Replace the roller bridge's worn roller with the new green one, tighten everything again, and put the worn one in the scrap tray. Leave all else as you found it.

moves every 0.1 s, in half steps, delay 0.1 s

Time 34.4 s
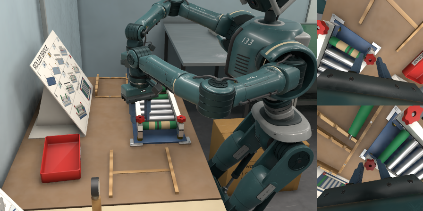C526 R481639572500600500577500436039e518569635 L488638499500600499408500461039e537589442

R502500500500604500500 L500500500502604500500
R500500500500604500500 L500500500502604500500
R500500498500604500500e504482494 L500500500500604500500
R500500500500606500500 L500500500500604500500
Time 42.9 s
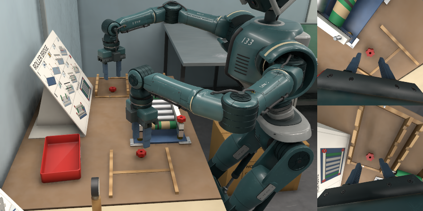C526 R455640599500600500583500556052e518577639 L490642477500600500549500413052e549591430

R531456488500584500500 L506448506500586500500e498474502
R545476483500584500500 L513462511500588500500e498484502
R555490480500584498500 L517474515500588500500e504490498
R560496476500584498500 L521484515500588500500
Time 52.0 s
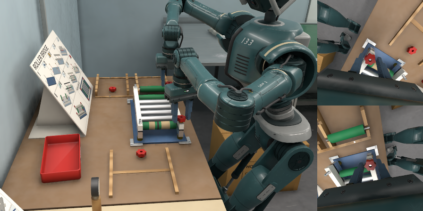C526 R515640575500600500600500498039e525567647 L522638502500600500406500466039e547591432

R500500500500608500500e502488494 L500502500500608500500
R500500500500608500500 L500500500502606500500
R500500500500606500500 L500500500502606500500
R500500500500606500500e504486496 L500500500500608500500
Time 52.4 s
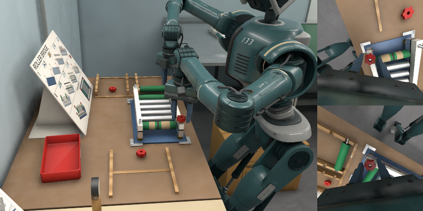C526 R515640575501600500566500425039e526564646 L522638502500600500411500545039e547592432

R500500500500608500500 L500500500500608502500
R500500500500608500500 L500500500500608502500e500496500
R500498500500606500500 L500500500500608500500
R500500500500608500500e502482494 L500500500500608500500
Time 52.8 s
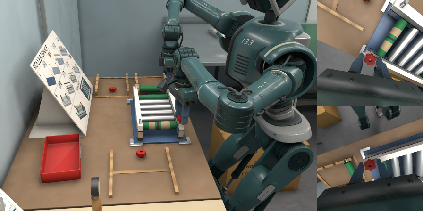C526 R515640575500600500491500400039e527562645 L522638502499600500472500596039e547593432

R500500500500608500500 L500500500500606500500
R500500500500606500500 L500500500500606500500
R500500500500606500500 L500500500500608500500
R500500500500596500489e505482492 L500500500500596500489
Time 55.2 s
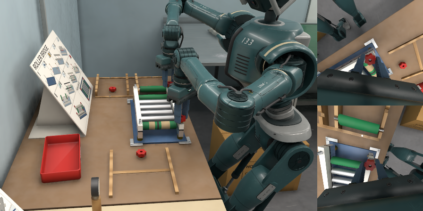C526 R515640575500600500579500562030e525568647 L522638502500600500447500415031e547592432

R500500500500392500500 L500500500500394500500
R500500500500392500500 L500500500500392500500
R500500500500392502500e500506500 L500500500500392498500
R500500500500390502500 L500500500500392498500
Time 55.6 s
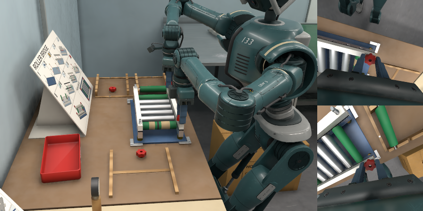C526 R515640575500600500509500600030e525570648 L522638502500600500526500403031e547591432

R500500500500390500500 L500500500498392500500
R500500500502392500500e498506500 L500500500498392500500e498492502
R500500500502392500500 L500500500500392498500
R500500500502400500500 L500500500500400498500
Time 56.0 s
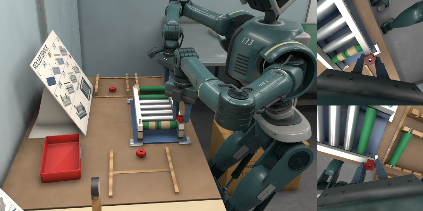C526 R515640575500600499433500574030e525572649 L522638502500600500588500453031e547591432

R500500500500438500500 L500500500500438498500
R500500500500478500500 L500500500500478500500
hold
hold
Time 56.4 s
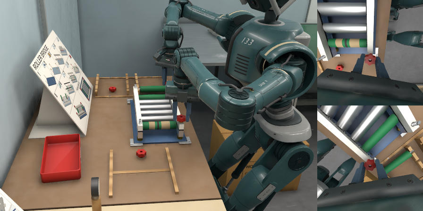C526 R515640575500600500410500543030e525573649 L522638502500600500599500489031e548590432

R500500500500522500510e500494496 L500500500500522500510
R500500500500548500509 L500500500500548500508
R500500500500576500500 L500500500500576500500
R500500500500596500500e502488498 L500500500500598500500
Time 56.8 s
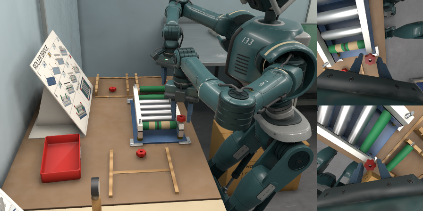C526 R515640575500600500423500564039e525573649 L522638502500600500594500465038e548591432

R500500500500606500500 L500500500500606500500
R500498498500606500500 L500500500500606500500
R500500500500608500500 L500500500500606500500e498496502
R500500500500608500500e502486498 L500500500500606500500
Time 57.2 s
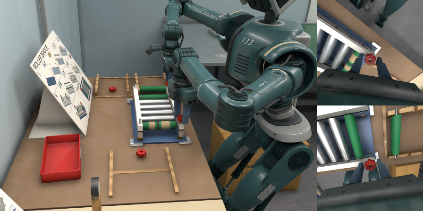C526 R515639575500600500492500600039e525571648 L522638502500600500541500409039e547592432

R500500500498608500500 L500498500502608500500
R498500500500606500500 L500500500502608500500
R500502500500608500500 L500500500500608502500
R500500500500606500500e502488498 L500500500500606502500
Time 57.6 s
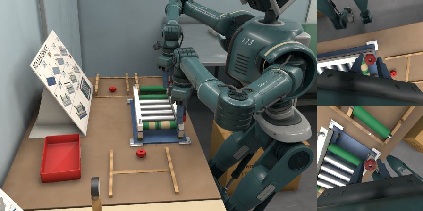C526 R515640575500600501568499573039e525569647 L522638502500600500461500408039e547591432

R500498500500606500500 L500500500500606500500
R500498500500608500500 L500500500500608500500
R500500500500606500500e502490498 L500500502502608500500
R500500500500608502500 L500500500502608500500
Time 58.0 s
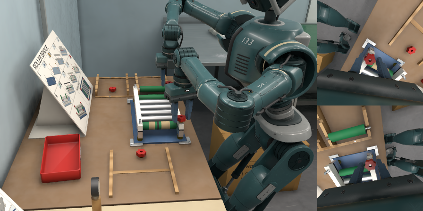C526 R515639575500600501600500501039e525567647 L522638502500600500406500466039e547592432

R500500500500608502500e504486498 L500500500500606500500e502496500
R500500500498606500500 L500500500500606500500
R500500500498608500500 L500500500500608500500
R500500500500606500500e502486496 L500500500500606500500
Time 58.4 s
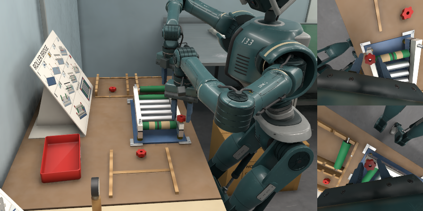C526 R515639575500600500569500428039e526565646 L522638503500600500411500545039e547592432

R500500500500606500500 L500500500500608500500
R500500500500608500500 L500500500500608500500
R500500500500608500500e504484494 L500500500500606500500
R500500500500608500500 L500500500500608500500
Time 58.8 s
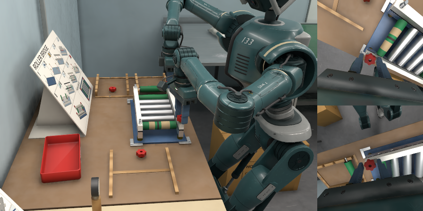C526 R515640575500600500494500400039e526562646 L522638503500600500472500596039e547593432

R500500500500606500500 L500500500500608500500e498496502
R500500500500606500500e504484494 L500500500500606500500
R500500500500608500500 L500500500500606500500
R500500500500596500488 L500500500502596500489
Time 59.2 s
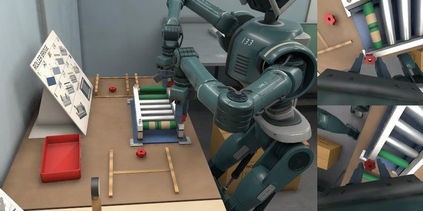C526 R515639575500600500423500436039e527559644 L522638503500600500550500586039e547592432

R500502500500540500500 L500500500500540500500
R500500500500476500500 L500500500500476500500
R500498500500428500500e498506504 L500500500500430500500
R500498500500404500500 L500500500500404500500
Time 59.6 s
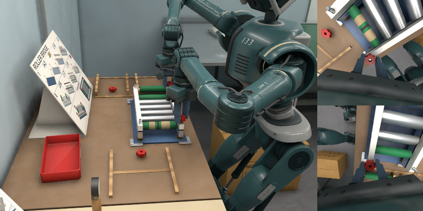C526 R515640575500600500415500447030e527558644 L522638502500600500562500579030e547593432

R500498500500394500496 L500500500500394500496
R500498500500392500500e498512506 L500500500500392500500
R500498500500392500500 L500500500500392498500
R500498500500392500500 L500500500500392498500
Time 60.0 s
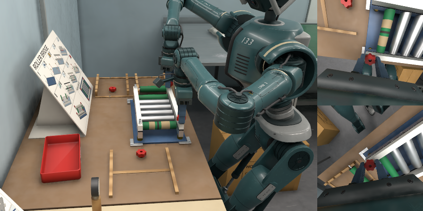C526 R515640575500600500480500402030e527560645 L522638502500600500487500599030e547593432

R500498500500392500500e498510504 L500500500498392500500e498492500
R500498500500392500500 L500500500498392500500
R500498500500392500500 L500500500500392500500
R500498500500392500500e498510502 L500500500500392500500
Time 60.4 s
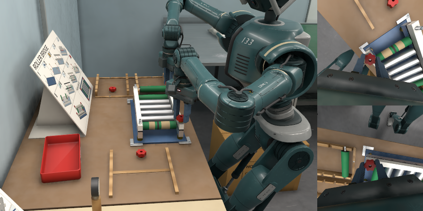C526 R515640575500600500558500418030e526563646 L522638502499600500418500558030e547592432

R500498500500392500500 L500500500500392498500
R500498500500392500500 L500500500500392498500
R500498500502392500500e496510500 L500500500500392500500
R500498500502392500500 L500500500500394500500
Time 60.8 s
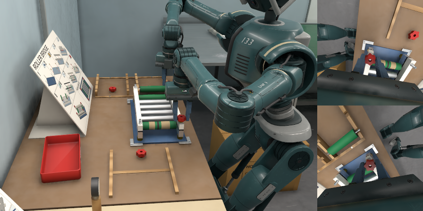C526 R515639575500600500599500486030e526566647 L522638502500600500402500480030e547592432

R500498500500394500500e500504502 L500500500500394498500e498492502
R500498500500394500500 L500500500498392498500
R500498500500392500500 L500500500500392500500
R500498500500392500500e500508504 L500500500500392500500
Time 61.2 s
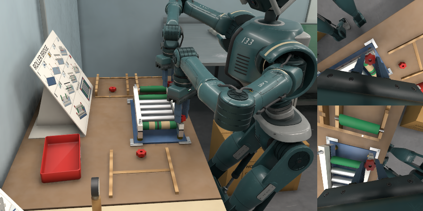C526 R515639575500600500571500570030e525569648 L522638502500600500456500410030e547591432

R500498500500392500500 L500500500498392500500
R500498500500394500500 L500500500500394500500
R500498500500394500500e500504502 L500500500500394500500
R500498500500392500500 L500500500498392498500
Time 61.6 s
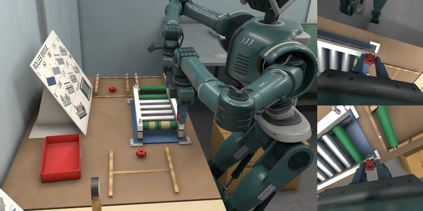C526 R515639575500600500508500600030e525571648 L522638502500600500526500403030e547591432

R500498500500390500500 L500500500500392498500e500492500
R500498500500392500500 L500500500498392500500
R500498500500394500500 L500500500498392500500
R500498500500400500500e500506498 L500500500500400498500
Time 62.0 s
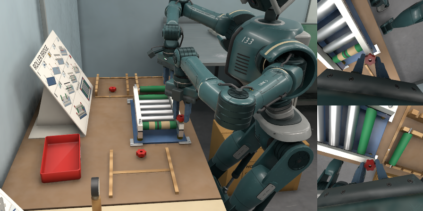C526 R515639575500600499432500574030e525572649 L522638503500600500588500453030e547590432

R500498500500438500500 L500500500500438498500
R500498500500478500500 L500500500500478500500
hold
hold
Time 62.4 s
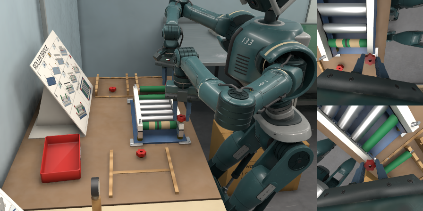C526 R515639575500600499410500543030e525573649 L522638503500600500599500489030e547590432

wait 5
R500498500500522500510 L500500500500522500510
R500498500500548500509 L500500500500548500509
R500498500500574500500e502488498 L500500500500574500500e500496500
R502500500500596500500 L500500500500596500500
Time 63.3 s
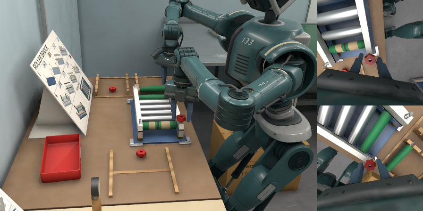C526 R515639575500600499423500564039e525573649 L522638503500600500594500465039e547591432

R502500500500606500500 L500500500500606500500
R500500500500606500500 L500500500500606500500
R500500500500608500500e500490496 L500500500500608500500
R500500500500608500500 L500500500500608500500
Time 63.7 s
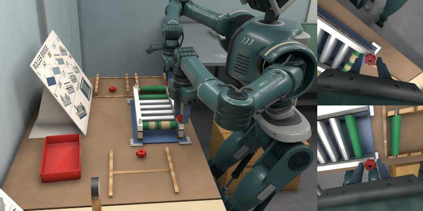C526 R515639575499600500492500600039e525571648 L522638502500600500541500409039e547591432

R500500500500608500500e502488498 L500500500502608500500
R500500500498608500500 L500500500502608500500e504498496
R500500500498606500500 L500500500500606500500
R500500500500606500500 L500500500500606500500
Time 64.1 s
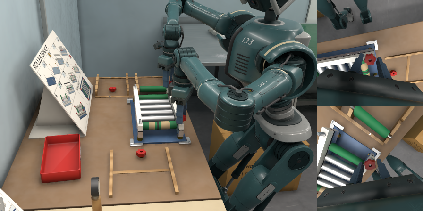C526 R515639575500600500568500574039e525568647 L522638502500600500460500408039e547591432

R500500500500606500500 L500500500500608500500
R500500500500606500500e504488498 L500500500502606500500
R500500502500608500500 L500500502502608500500
R500498500500608500500 L500500500500608500500e500494500
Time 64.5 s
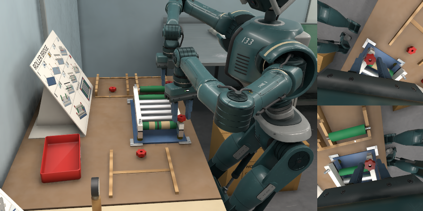C526 R516639575500600501600500501039e525567647 L522638503500600500406500466039e547592432

R500500500498608500500 L500500500500606500500
R500502500498608500500 L500500500500608500500
R500500500500606500500e506488496 L500500500502608500500
R500498500500606500500 L500498500502606500500
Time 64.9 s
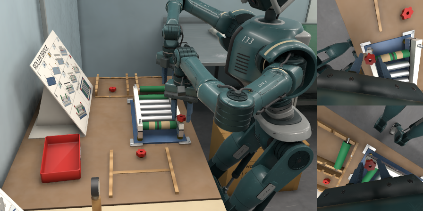C526 R516639575501600500569500428039e526565647 L522638503500600500411500545039e547592432

R500498498500608500500 L500500498500606500500
R500500500500608500500e502484494 L500500500500608500500e500496500
R500502500500608500500 L500500500500608500500
R500500500500606500500 L500500500500608500500
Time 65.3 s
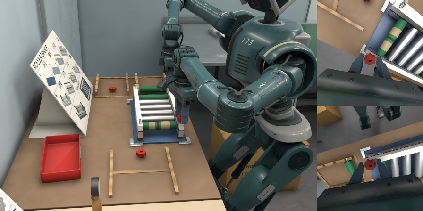C526 R515639575500600500495500400039e527561646 L522638502500600500472500596039e547592432

R500500500500606500500e504484494 L500500500500608500500
R500500500500608500500 L500500500502606500500
R500500500500608500500 L500500500502606500500
R500500500500596500488 L500500500500596500488
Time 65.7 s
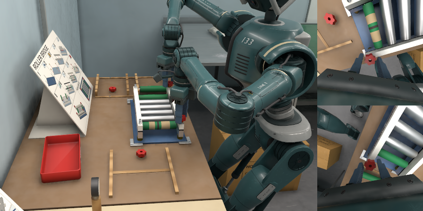C526 R516639575500600500423500436039e527558644 L522638502500600501551499586039e547593432

R500500500500538500500 L500500500500540500500
R500500500500476500500e502498500 L500500500500476500500e500492500
R500500500500430500500 L500500500500428500500
R500498500500404500500 L500500500500404500500
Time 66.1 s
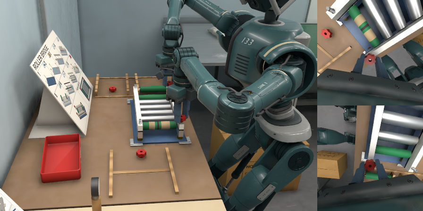C526 R515639575500600500415500447031e528557644 L522638502500600500562500578031e547593432

R500498500500392500496 L500500500498394500496
R500498500500392500500e496510504 L500500500498392500500
R500498500500392500500 L500500500500392500500
R500498500500392500500 L500500500500392500500
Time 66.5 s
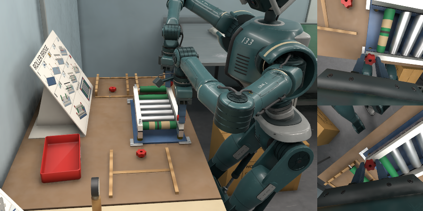C526 R515639575500600500480500402031e527560645 L522638502500600500487500599031e547592432

R500498500500392500500 L500500500498392500500
R500498500500392500500e498508502 L500500500498392500500e498494500
R500498500500394500500 L500500500500394500500
R500498500500394500500 L500500500500392500500
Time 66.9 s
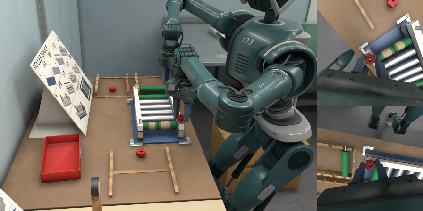C526 R515639575501600500558500419031e526563646 L522638502500600500418500558031e547592432

R500498500500394500500e498510500 L500500500500392500500
R500498500500392502500 L500500500500394500500
R500498500500392502500 L500500500500394498500e498494502
R500498500500394500500e498508498 L500500500500392500500
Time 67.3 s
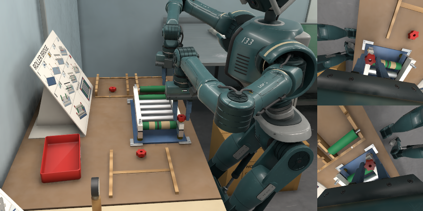C526 R515639575500600500599500487031e526566647 L522638502500600500402500481031e547592432

R500498500502392500500 L500500500500392500500
R500498500500392502500 L500500500500392500500
R500498500500392500500e500506502 L500500500498392500500
R500498500500392500500 L500500500498392498500
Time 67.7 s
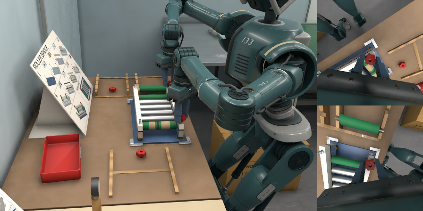C526 R515639575500600500578500563031e525568648 L522638502500600500447500415031e547591432

R500498500500392500500 L500500500500392500500
R500498500500394500500e500504500 L500500500500394500500
R502498500500394500500 L500500500500394500500
R502500500502392500500 L500500500498392500500
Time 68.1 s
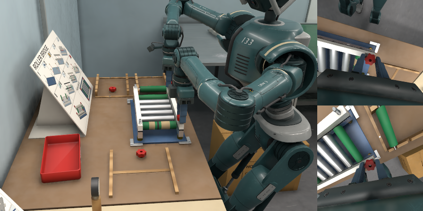C526 R515639575500600500508500600031e525570648 L522638502500600500526500403031e547591432

R502498500500392500500 L500500500498392500500e498492500
R502498500500392500500e500506502 L500500500500392500500
R502498500502392500500 L500500500500392500500
R502498500500400500500 L500500500500400500500
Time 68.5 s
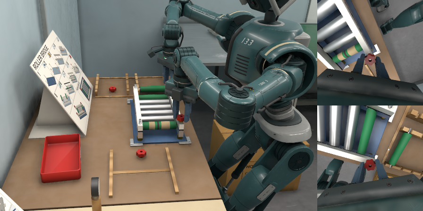C526 R515639575500600500425500566031e525572649 L522638502500600500593500462030e547590432

R500500500500438500500 L500500500500438498500
R500500500500478500500 L500500500500478500500
hold
hold
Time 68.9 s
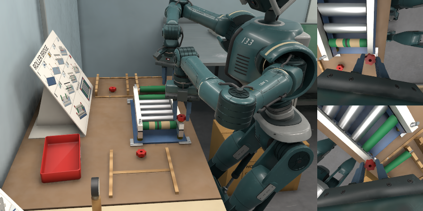C526 R515639575500600499410500543031e525574649 L522638502500600500599500489030e548590432

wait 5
R500502500500522500510e500492496 L500500500500522500510
R500502500500548500508 L500500500500548500508
R500500500500574500500 L500500500500574500500
R500500500500594500500 L500500500500594500500
